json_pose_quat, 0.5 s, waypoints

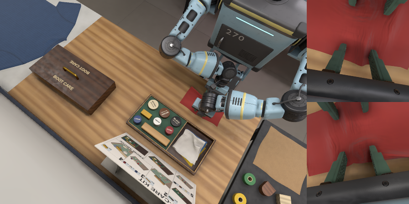R 342 15 17, 44 1 -90, 1 -100 0, 45. L 429 15 15, -20 0 -98, -2 100 0, 44. Base. Camera 924 -26 969, -37 -19 -91, -56 82 6
{"right": {"position": [0.342, 0.015, 0.017], "rotation": [0.004, -0.974, -0.006, -0.227], "gripper": 0.045}, "left": {"position": [0.429, 0.015, 0.015], "rotation": [0.100, 0.010, -0.995, -0.001], "gripper": 0.044}, "base": [0.000, 0.000, 0.000]}

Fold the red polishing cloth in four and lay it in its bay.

{"right": {"position": [0.343, 0.015, 0.014], "rotation": [0.003, -0.974, -0.007, -0.225], "gripper": 0.040}, "left": {"position": [0.428, 0.015, 0.012], "rotation": [0.104, 0.010, -0.995, -0.001], "gripper": 0.039}}
